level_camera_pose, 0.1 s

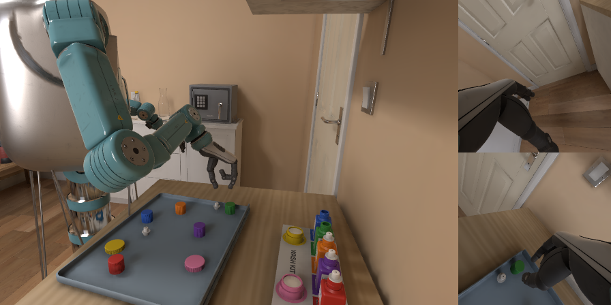R -10 321 747, 1 100 0, 100 -1 0, 16, tips 15 25 124, 15 69 126, 7 44 74. L -276 375 1274, 0 100 0, -93 0 -38, 96, tips 15 12 123, 21 -106 124, 4 -106 125. Base. Camera 419, 1 28 96, 100 -2 0
R497580437501600500600499500016t500500500i500500500m500500500 L431594568500600500407500462096t500500500i500500500m500500500 B500500500

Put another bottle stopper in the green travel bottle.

R493586442501600500600499502016
